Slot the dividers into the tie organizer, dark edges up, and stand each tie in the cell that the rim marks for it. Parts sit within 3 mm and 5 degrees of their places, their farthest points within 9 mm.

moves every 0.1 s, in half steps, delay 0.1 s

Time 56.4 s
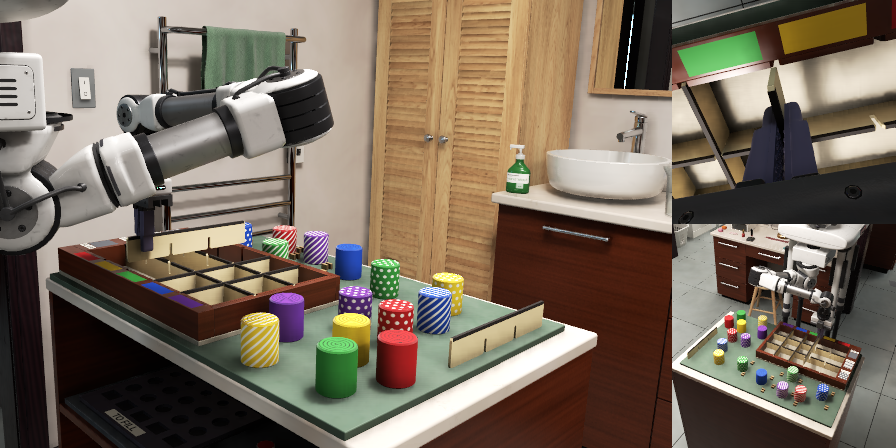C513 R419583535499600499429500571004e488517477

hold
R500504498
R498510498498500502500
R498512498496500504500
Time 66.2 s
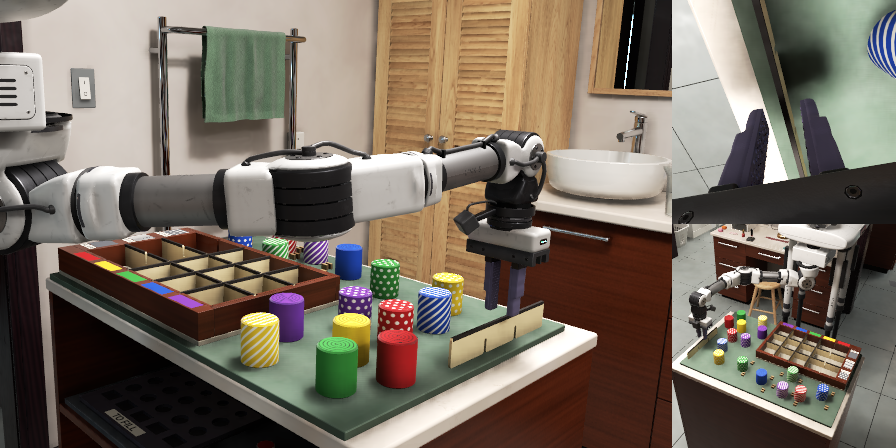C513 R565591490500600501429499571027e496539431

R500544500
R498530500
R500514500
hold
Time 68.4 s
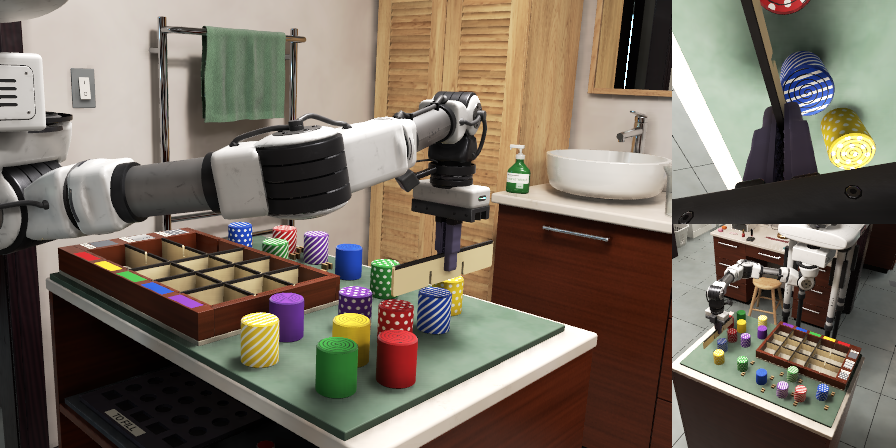C513 R540576503501600500429500571004e494530426

R397500556e501498506
R397502558e504498516
R397500558500498502500e504494522
R397500556e505490528
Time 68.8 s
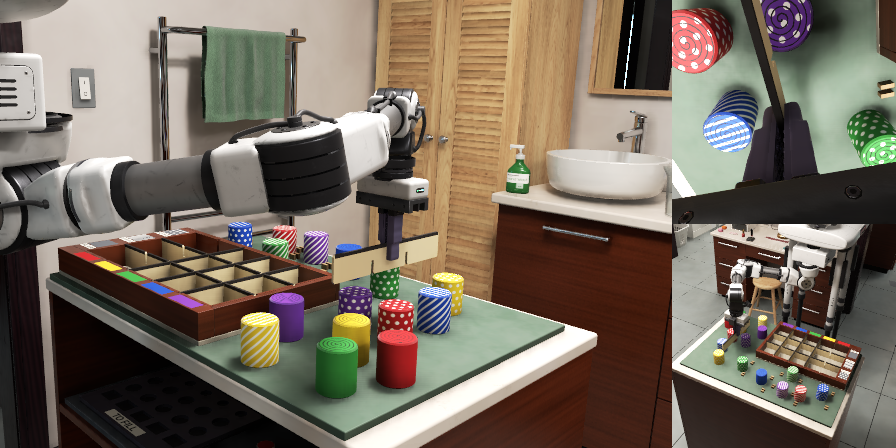C513 R518576514500600500429500571004e494529428

R399500556e505490534
R399500558e506492540
R399500556e505490550
R397500556e505492552
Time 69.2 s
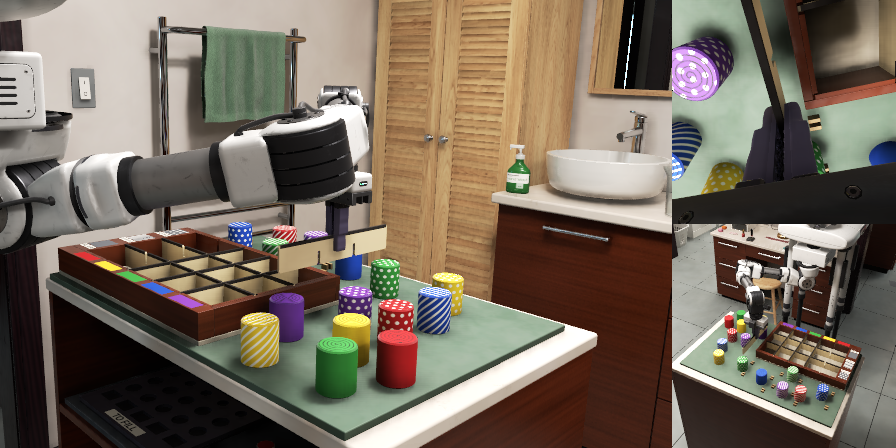C513 R497576526500600500429500570004e495527437

R397500556e504488558
R399500556e500486566
R399500556e499488568
R399500556e495490575
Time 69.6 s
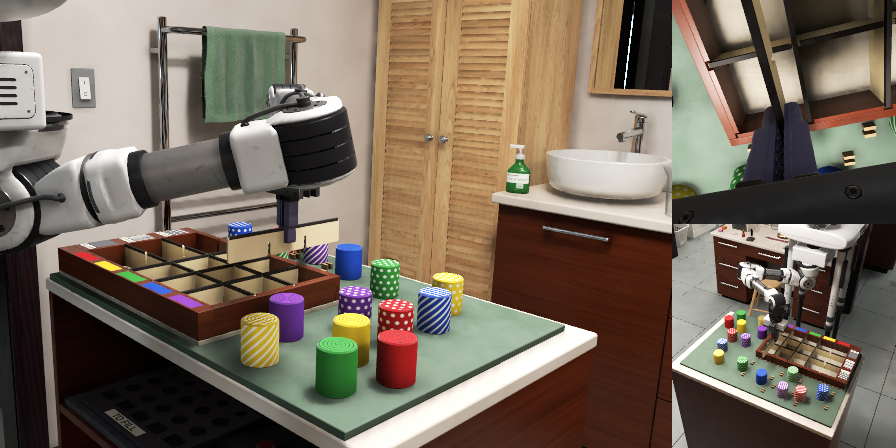C513 R476576537500600500429500570004e495524450

R399500556e492488579
R399500556e486488584
R397498556e480488588
R397500556e475490591
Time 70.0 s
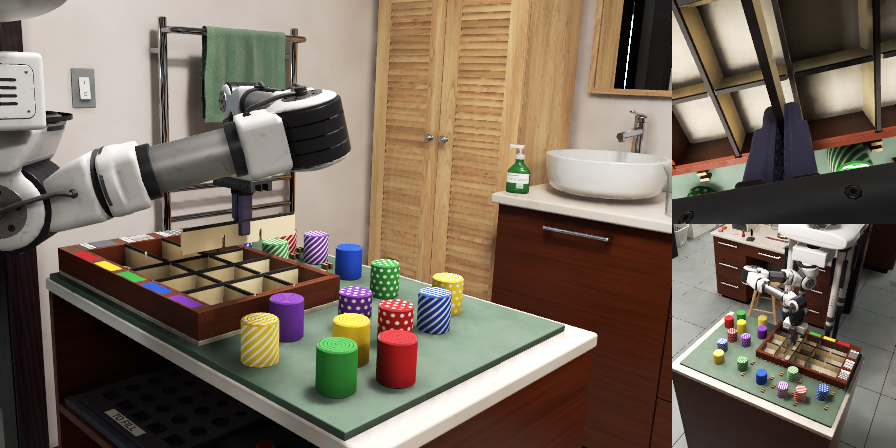C513 R455576548500600499429500570004e492522468

R399500556e470490589
R399504556e465494590
R401510556e459496590
R405518551
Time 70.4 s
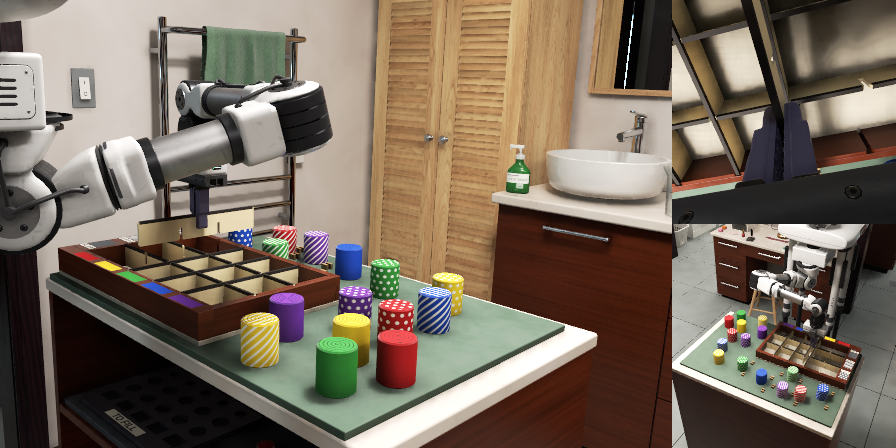C513 R433577559499600499429500570004e484520487

R429528539
R456534524
R483524510
R494510503
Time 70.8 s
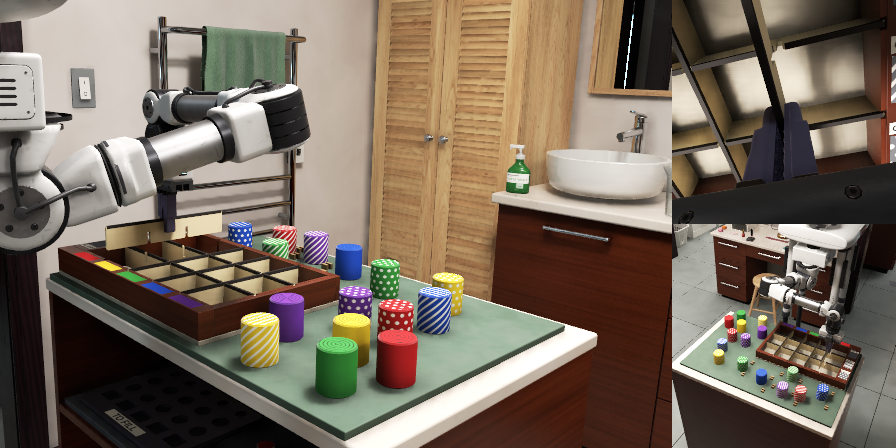C513 R420583566499600499429500570004e479523497

hold
R500500500
R502500500
R502506502502500500500
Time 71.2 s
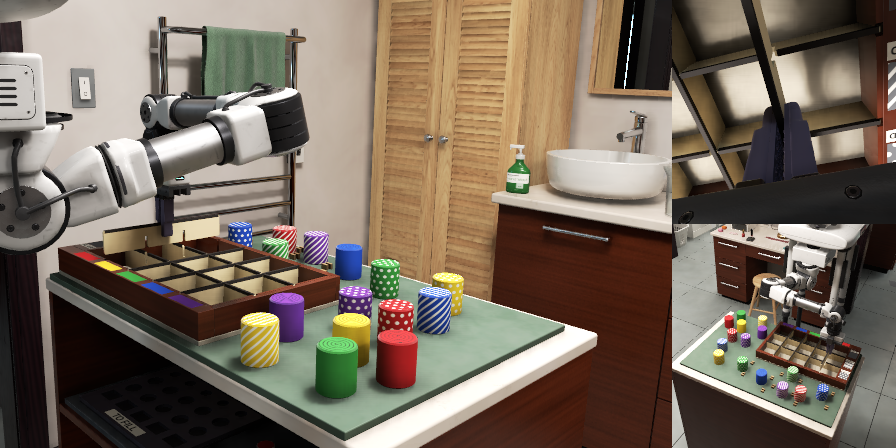C513 R420583566499600500429500570004e480523497

R502512502
R502514502502500498500
R502512500502500498500
R498508498502500498500
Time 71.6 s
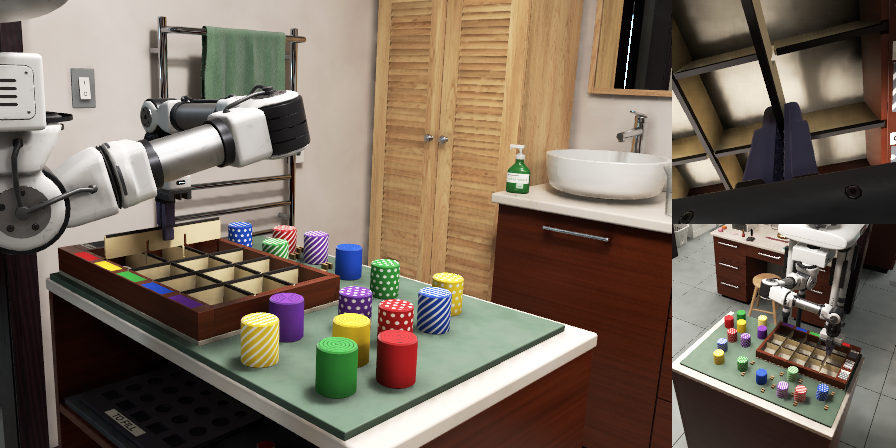C513 R420586566500600501429500570004e480524497

R498504496
R498504498498500500500
R498506500498500502500
R500512500
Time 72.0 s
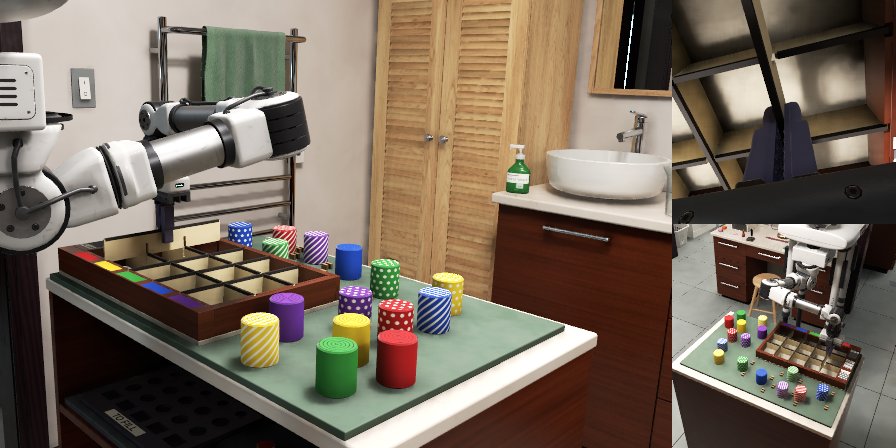C513 R420587566500600500429500570004e480525498

R502518502e502506500
R502526502500500500500e500506502
R500534502e500510504
R500538500e502518504
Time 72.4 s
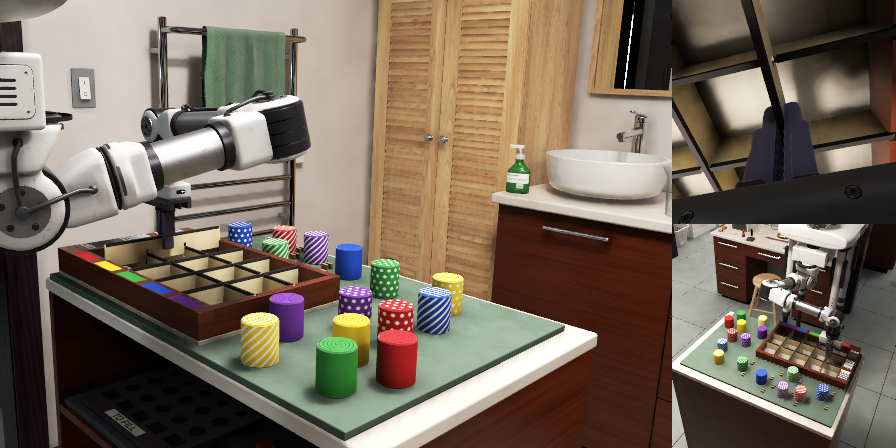C513 R420591566499600500429500570004e480526498

R500536500e502520504
R500530500e502514502
R500520500e500508502
R500512500500500500500e500506502
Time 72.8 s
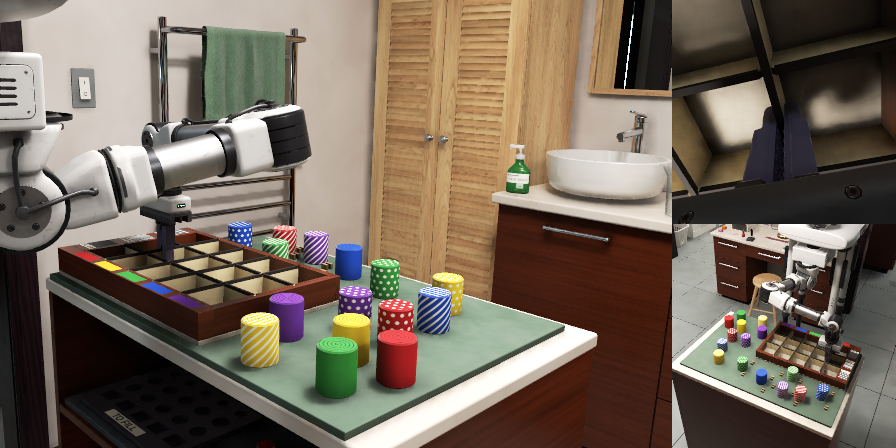C513 R420596566499600500429500570004e480529498

Re500502500
hold
hold
R500500500
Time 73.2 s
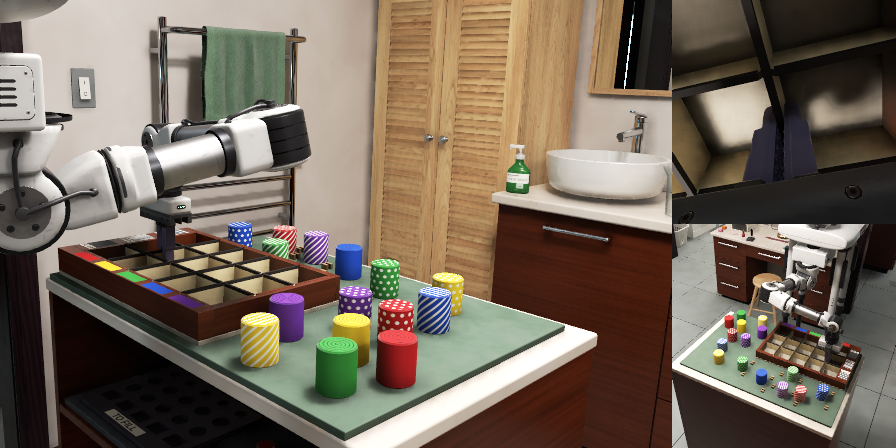C513 R420596566499600500429500570004e480529498

hold
hold
hold
R500502502500500500519
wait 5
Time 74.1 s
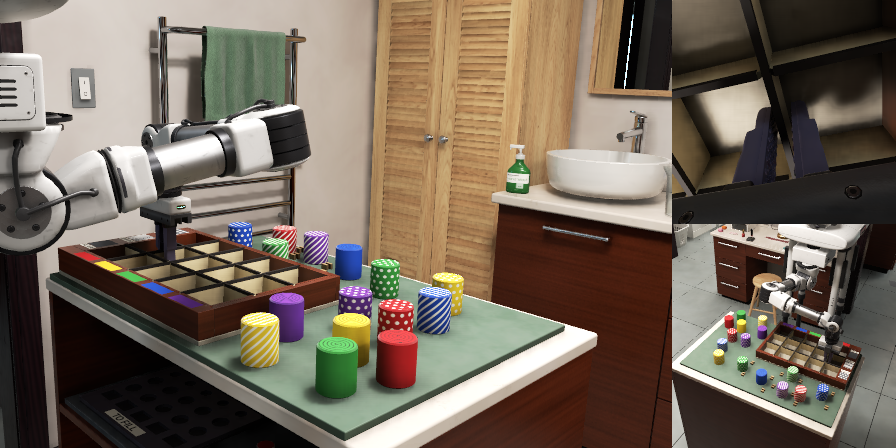C513 R420597566500600500429500570023e480529499

R500498498
R500482498
R500462500500500500540
R510434503500500500540
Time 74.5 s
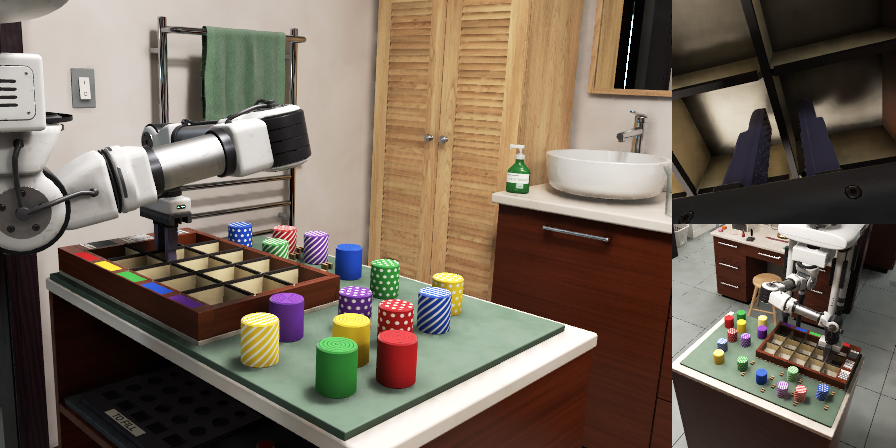C513 R420594566499600500429500570023e480527498

R524412504500500500540e500460482
R553414511500500500540e505462473
R580436518500500500537e511476471
R603466522e517496470
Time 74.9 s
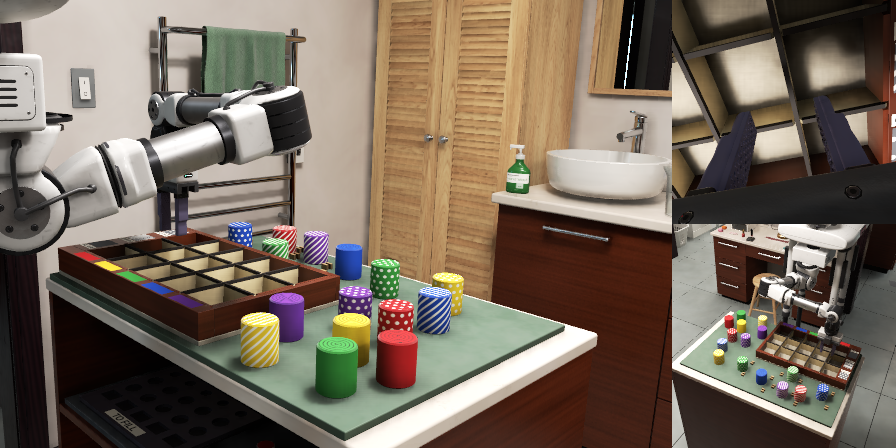C513 R428578568500600500429500570061e481521493

R611488523e518508474
R613500523e516514478
R615502523e513514485
R613510523e509514491
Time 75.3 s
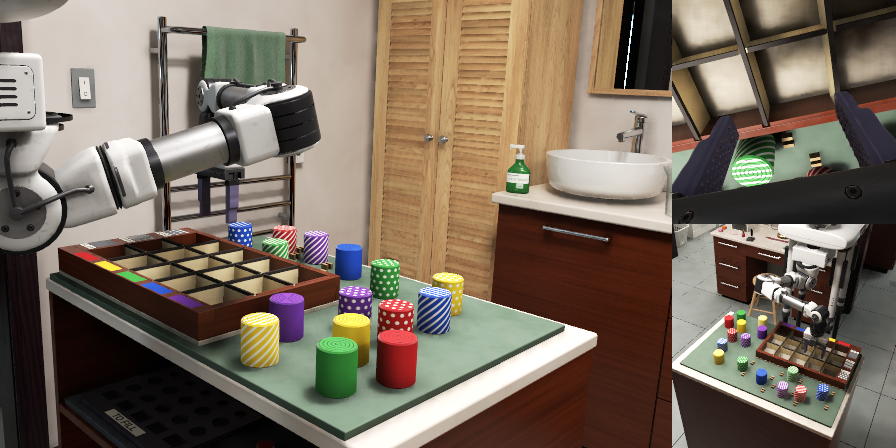C513 R450575573499600500429499570076e485523489

R609518524e508520495
R584528520e506524499
R555534513e504520502
R525528506
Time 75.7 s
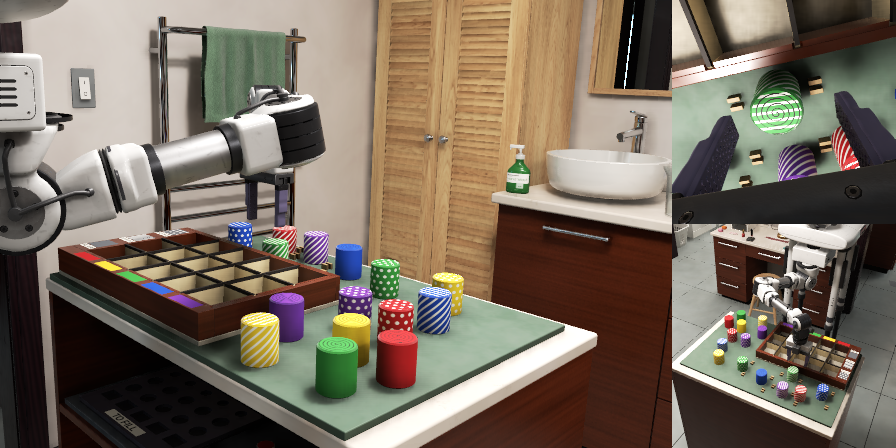C513 R470579578499600500429499570076e486527488

hold
hold
hold
R500518500
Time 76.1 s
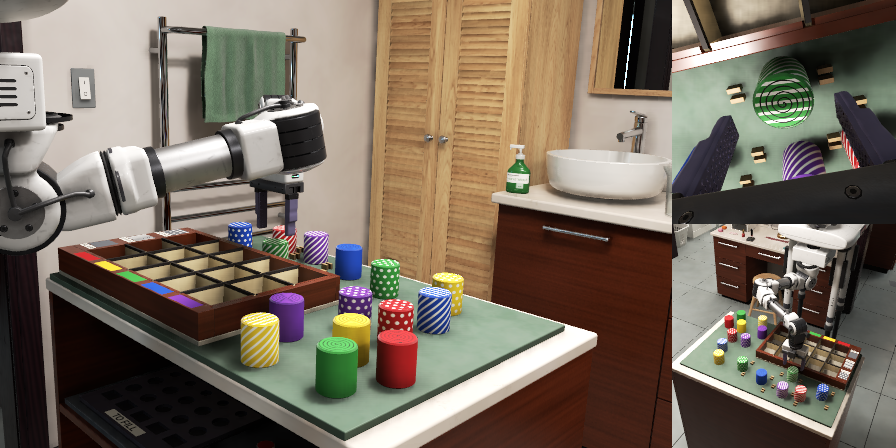C513 R472582578499600501429499570076e486528488

R500536500
R500544500
R500538500
R500522500
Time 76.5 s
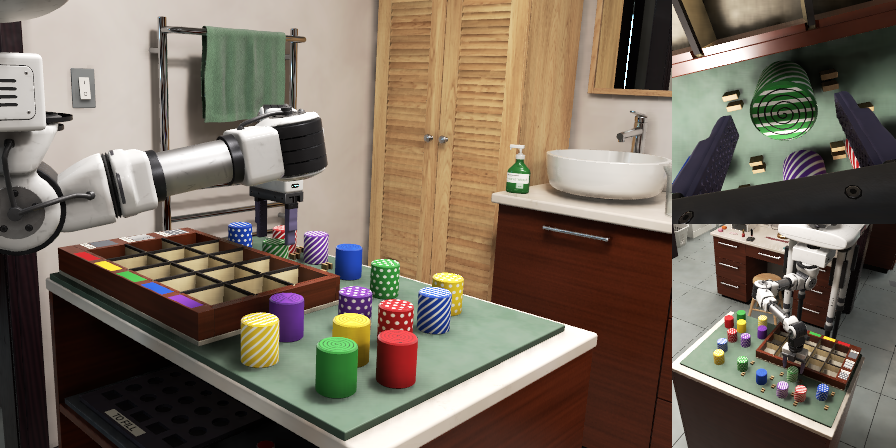C513 R472589578499600501429499570076e487532488

hold
hold
R500500500500500500468
hold
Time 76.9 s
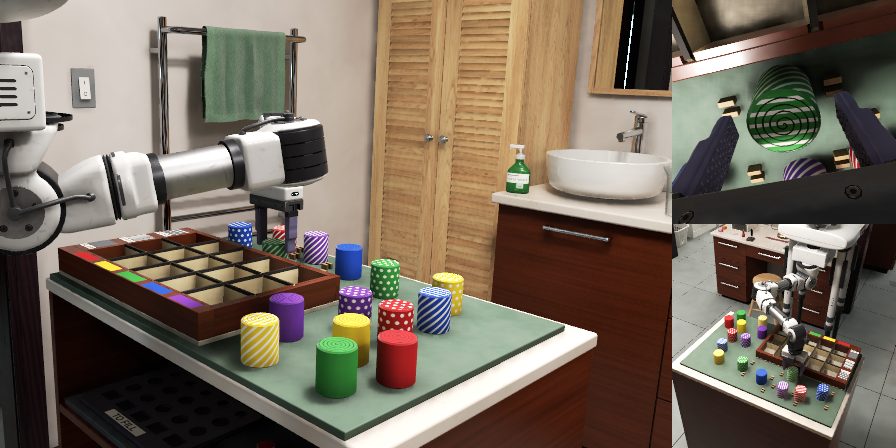C513 R472590578499600501429499570076e487533488

hold
hold
hold
hold
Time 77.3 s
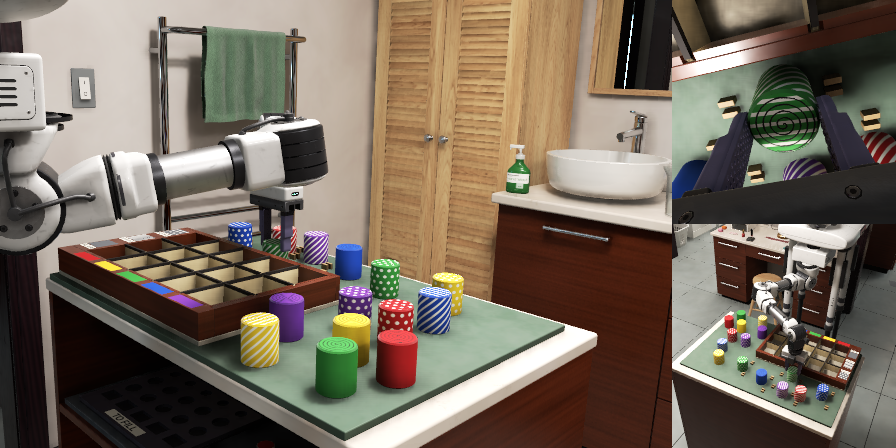C513 R472590578499600501429499570049e487533488

R498496500
R498478500e496482502
R498456500
R495426494
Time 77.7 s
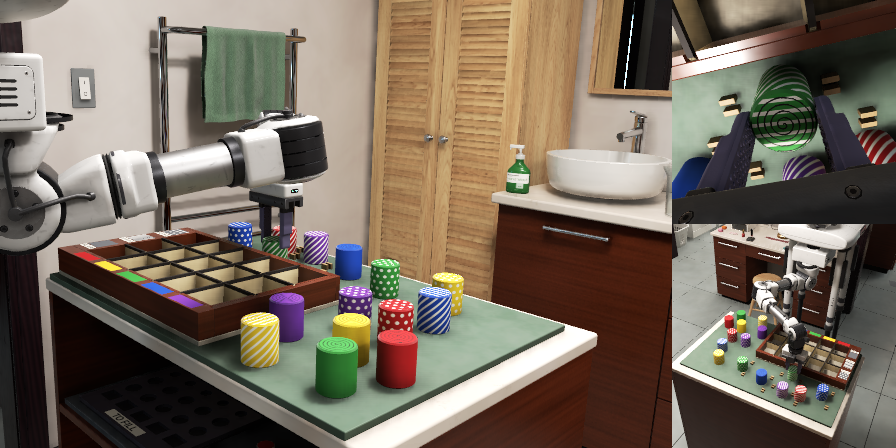C513 R472586578499600501429499570047e487530488

R489408487
R473410468e498450478
R455426450e503452466
R441452433e509464453
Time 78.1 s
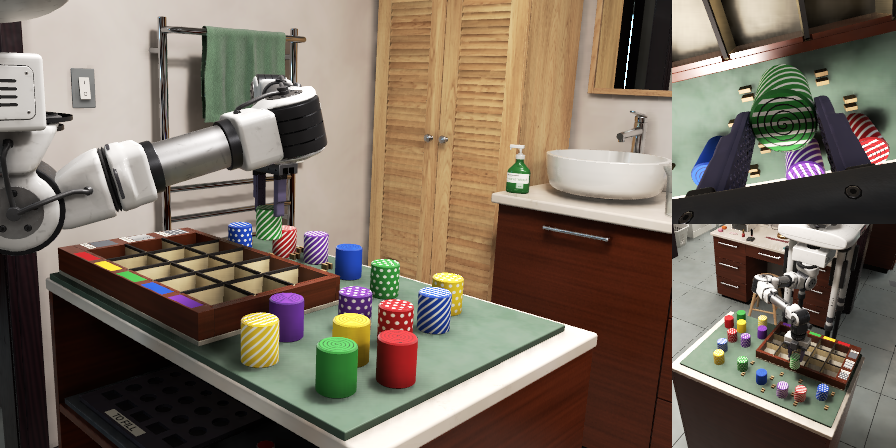C513 R466569572500600501429499570047e486521484

R432476424e513476448
R426496421e513484448
R426506421e511488453
R426520421e512496457
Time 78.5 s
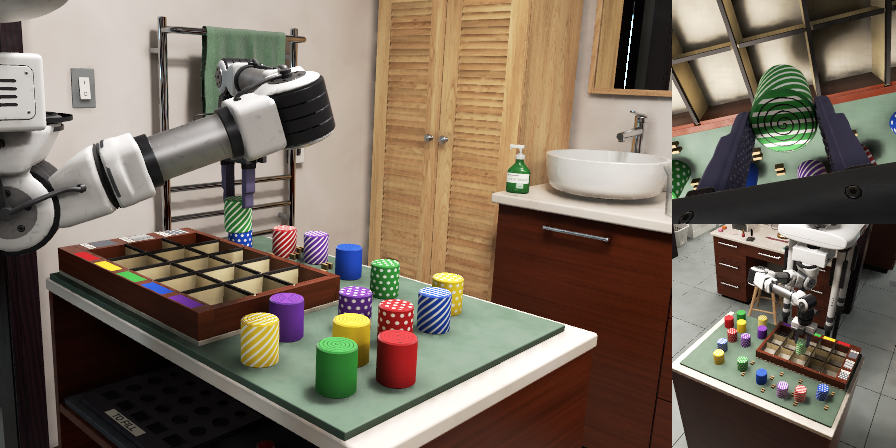C513 R452567556500600501429500570047e489517473

R435530426498500502500e510502463
R453540448e510510477
R473542472
R489528489
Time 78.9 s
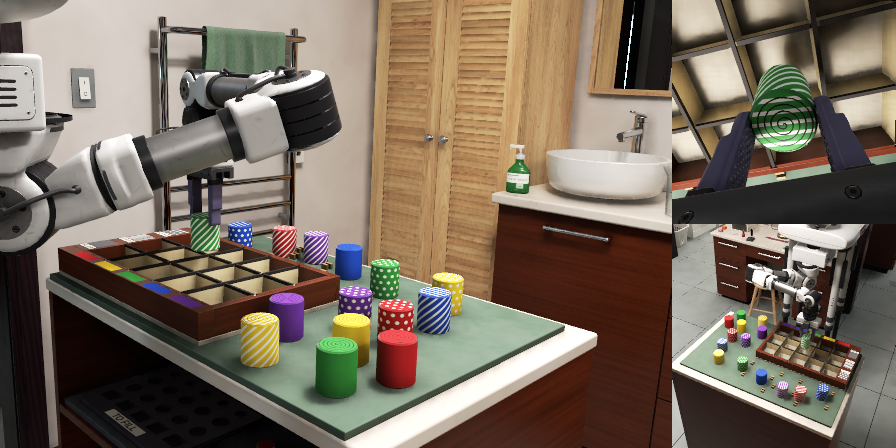C513 R442574545500600500429500570047e491518468

R496512496
hold
hold
R502516502
R502534502
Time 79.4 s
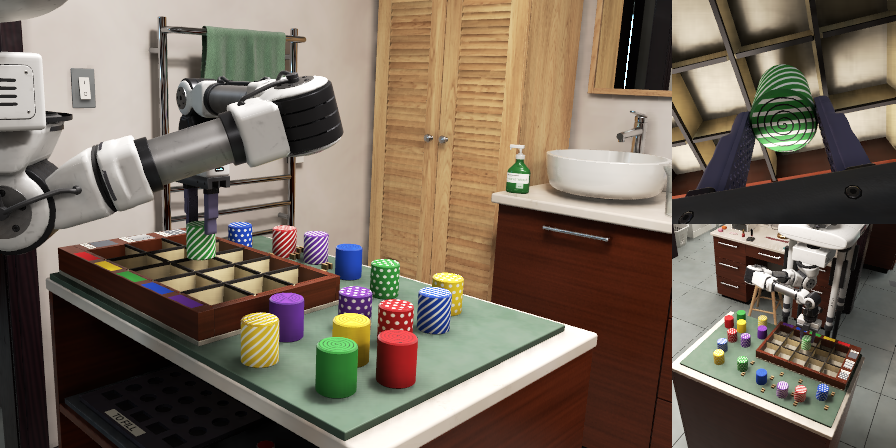C513 R442575544499600500429500570047e491519468

R500550500
R500558500
R500548500e504516502
R500532500500500500521
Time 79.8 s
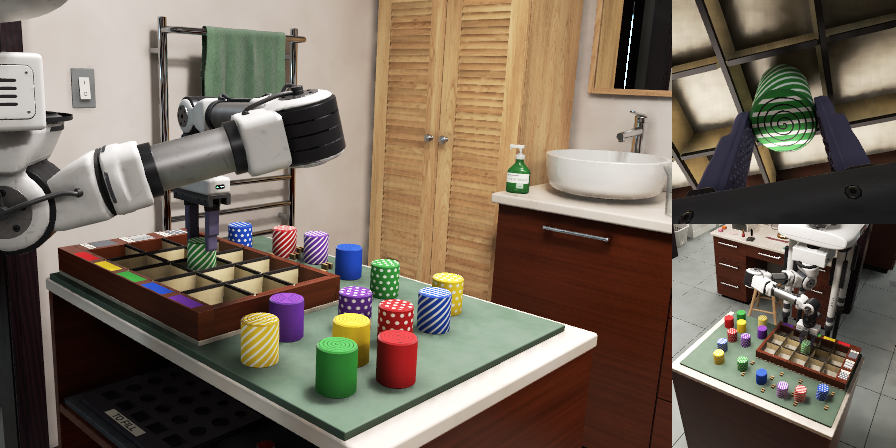C513 R442586544499600499429500570047e493524469

R500514500
hold
hold
hold
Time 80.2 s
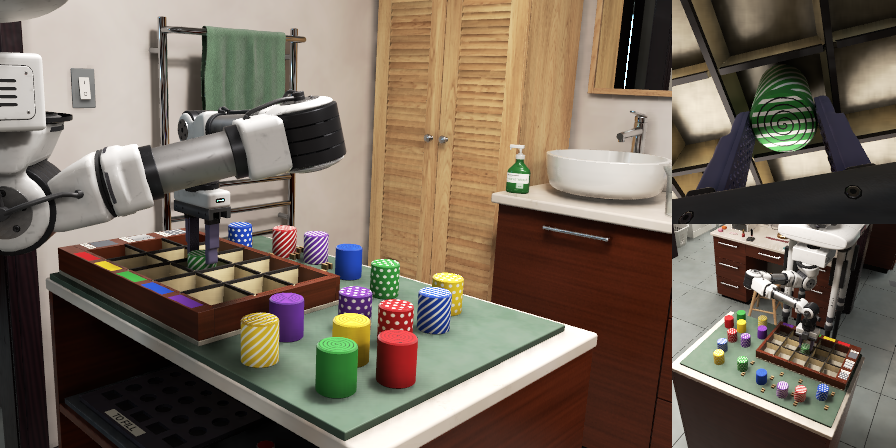C513 R442589544499600499429500570055e493524469

hold
hold
hold
R500480504500500500508
R501462514
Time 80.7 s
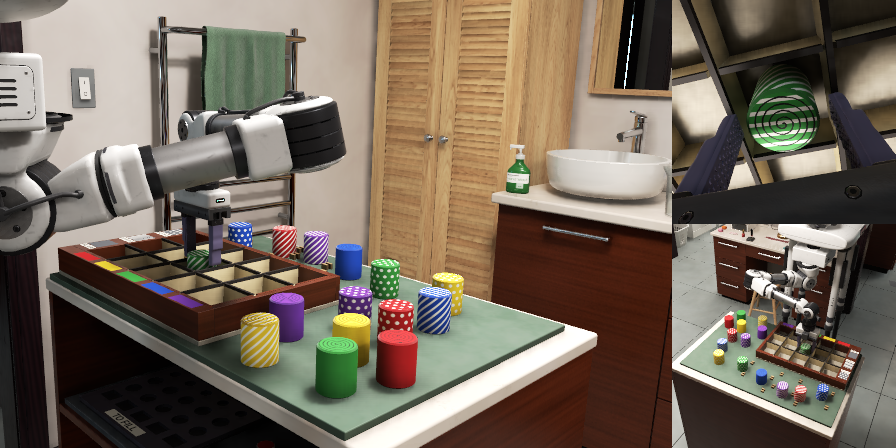C513 R442589545499600499429500570068e493524469

R504452544
R507458576
R511468597e473492573
R512482603e467494578
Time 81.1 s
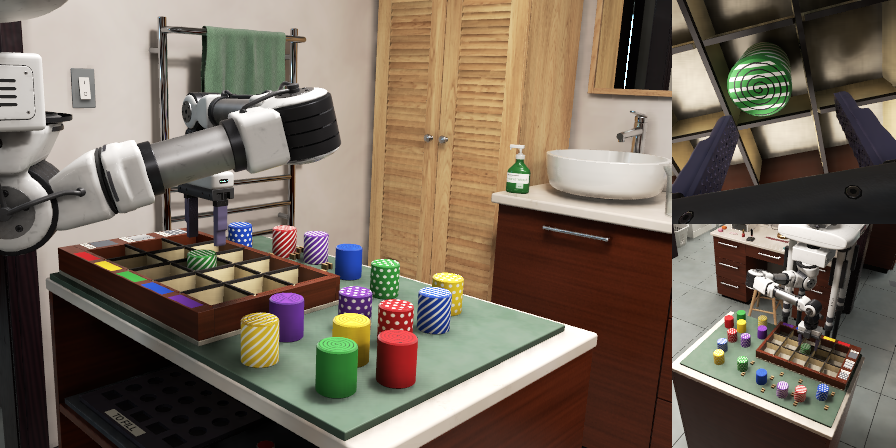C513 R443579556499600499429500570076e489522480

R512490605
R512496607
R512500607
R512502607
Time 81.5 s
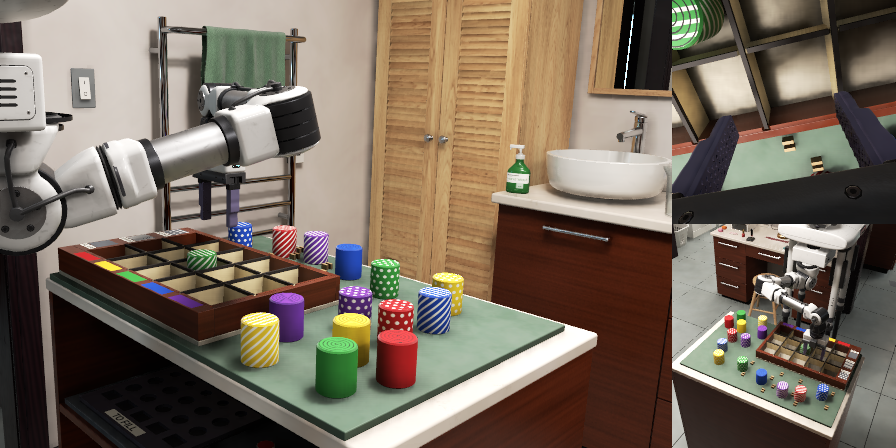C513 R445577578499600499429499570076e480524497

R512504607e441512580
R512504607e432512581
R514508607e422518582
R512514601e412524583
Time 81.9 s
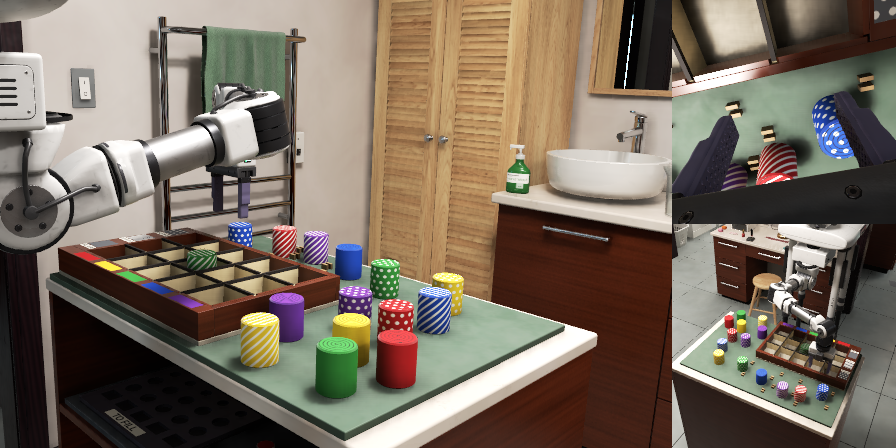C513 R447577600498600500429499570076e466527514

R510522577
R507524550
R506518524
hold
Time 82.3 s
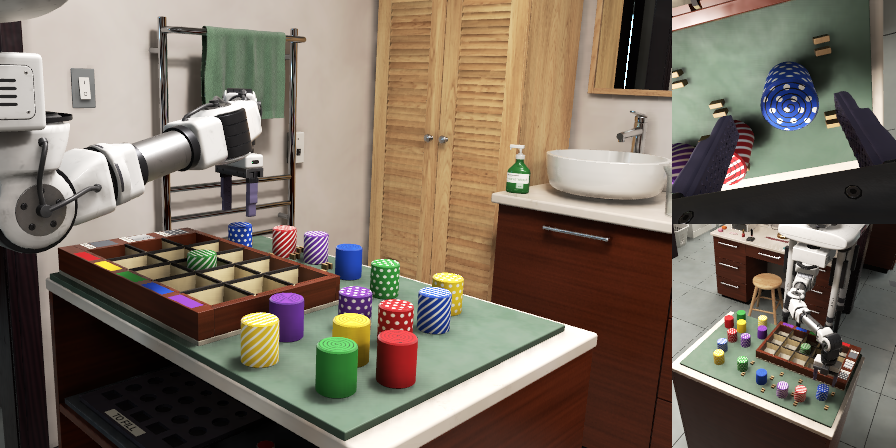C513 R449581614498600500429499570076e454531524

hold
hold
R502518502
R502536502
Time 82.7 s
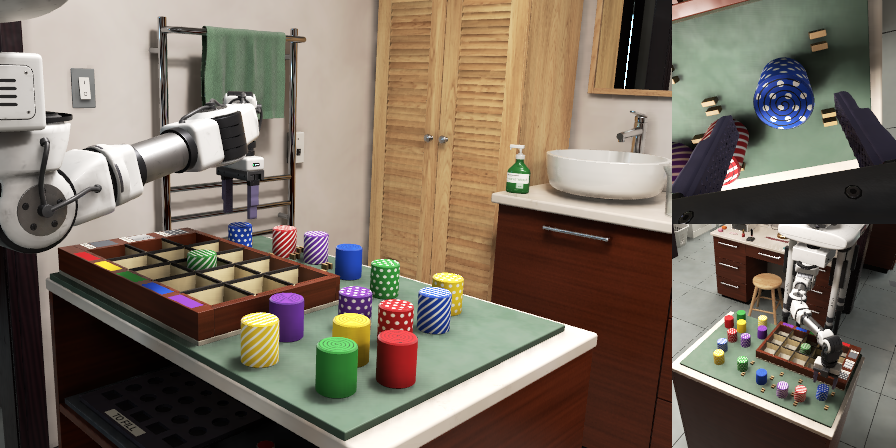C513 R449582614499600500429499570076e454532524

R500544500
R500536500
R500520500502500500500
R500508500
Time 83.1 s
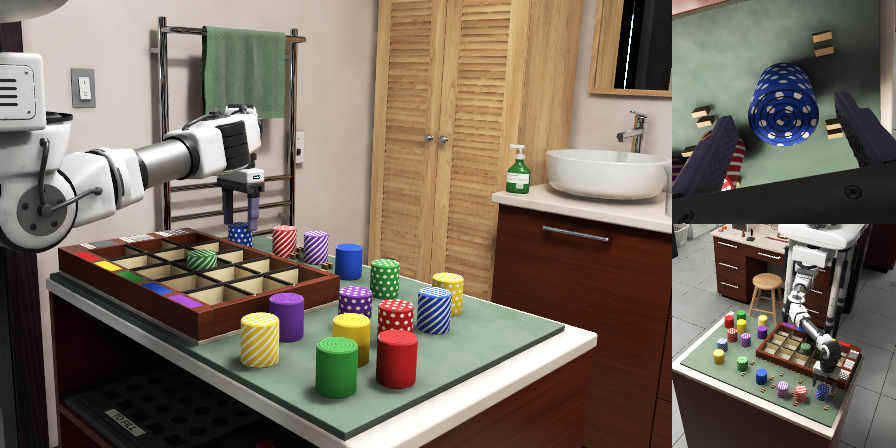C513 R449590615499600500429499570076e455535524

hold
R498500500500500500469
hold
hold
hold
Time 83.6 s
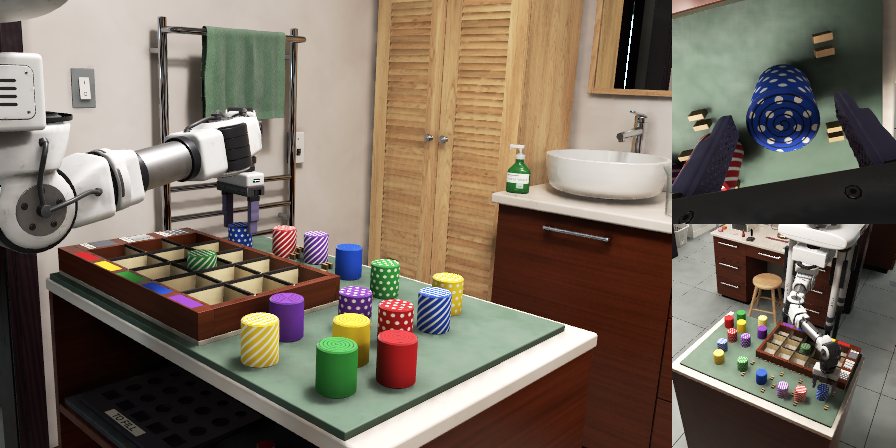C513 R449590615499600501429498570069e456536524

hold
hold
R500496500
R502478498
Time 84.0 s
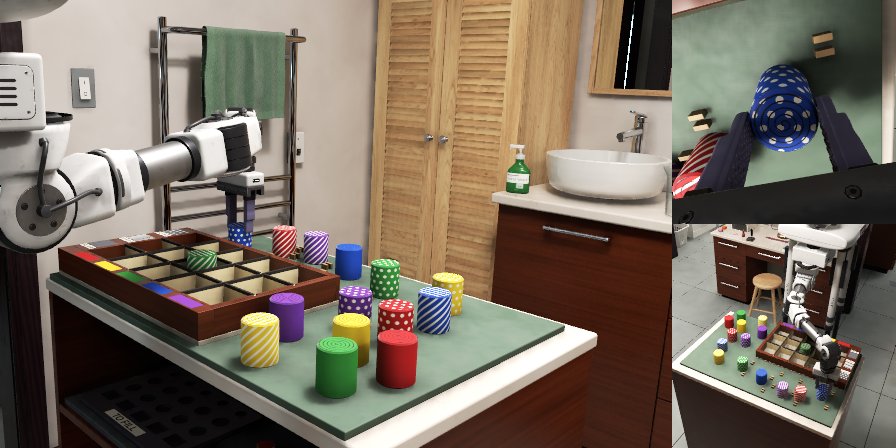C513 R449590615499600501429498570048e456535524

R503456492
R509434469500500500497e529458471
R516424442e555448448
R528438415e579454424
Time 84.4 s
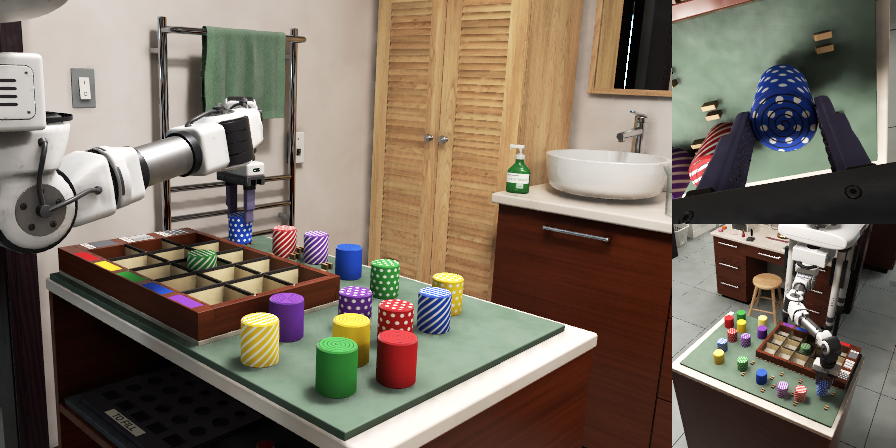C513 R450580611499600501429498570047e461528518

R532460398e586464411
R534480392
R533490388
R533498388e566488397
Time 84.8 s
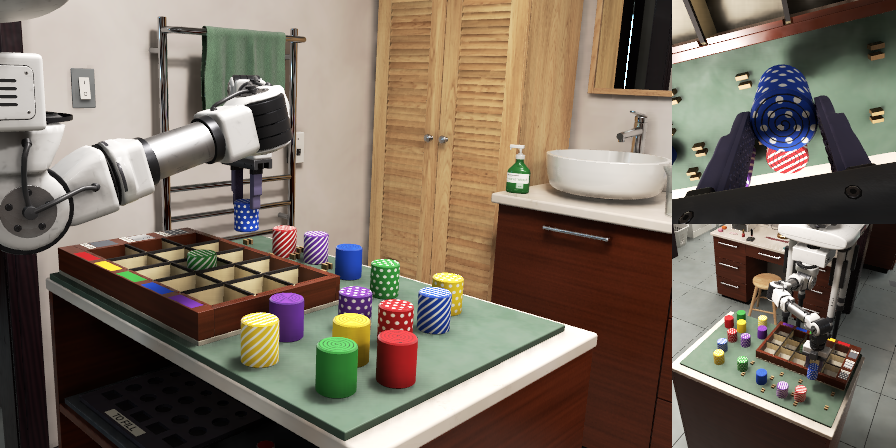C513 R457573590499600501429499570047e479523498

R533500388e556486396
R533500386e548488395
R533500386e542494391
R535504388e536500390
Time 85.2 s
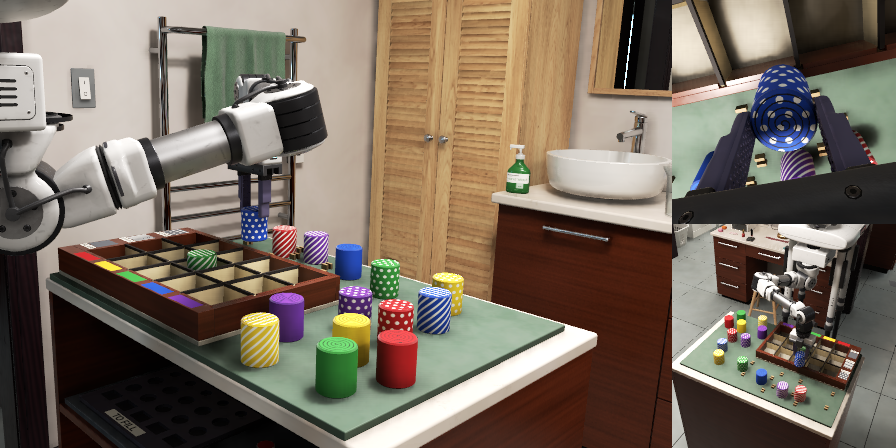C513 R464573567500600501429499570047e489520476

R534506392e528502395
R526510413e520506412
R518512438e510504439
R509510469e505504469
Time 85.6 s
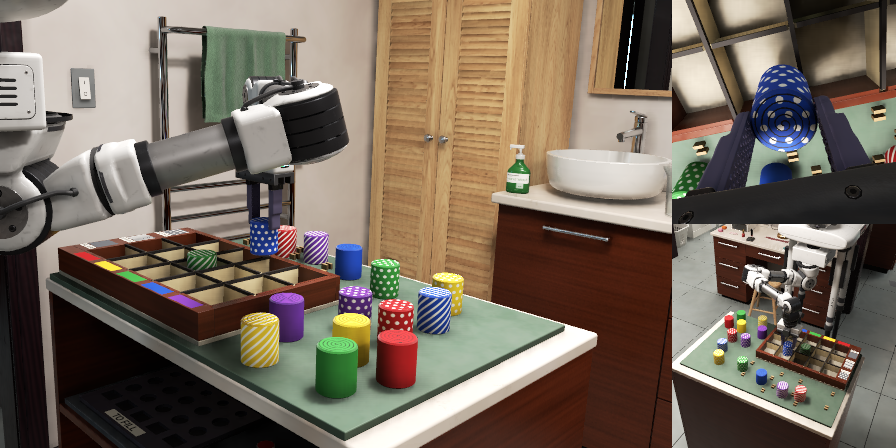C513 R470574547499600501429499570047e494521458

hold
hold
hold
R500516500
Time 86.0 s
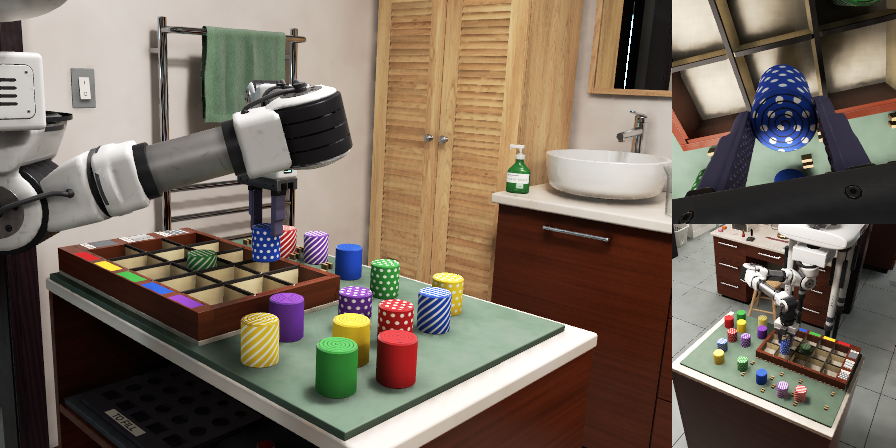C513 R471575545499600501429499570047e494521457

R500534500
R500550500
R500556500
R500548500
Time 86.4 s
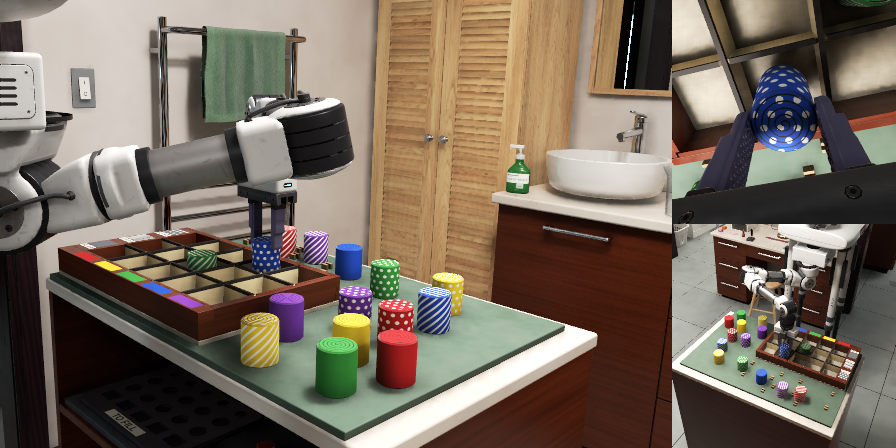C513 R471584545499600500429499570047e495526457

R500532500502500500521e502510498
R500514500
hold
R500500500
